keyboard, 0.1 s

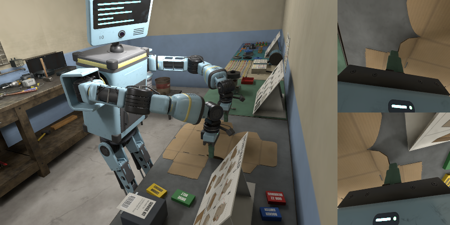R 135 604 813, -4 100 -8, -39 -8 -91, 0. L 275 604 1132, 4 100 9, -40 9 -91, 0. Base. Camera 1548, -4 42 91, 100 9 0

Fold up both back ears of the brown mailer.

R> d4 r4 w9 i1 L> a5 r3 s10 k1
